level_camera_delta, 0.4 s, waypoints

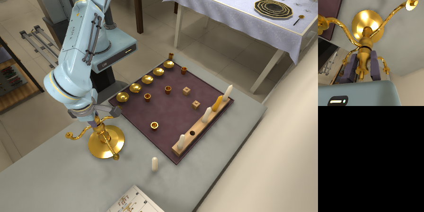R -205 497 279, 1 100 0, 10 0 -100, 30. Camera 684, 2 82 58, 100 -2 0

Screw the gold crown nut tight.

R489499504501599501470
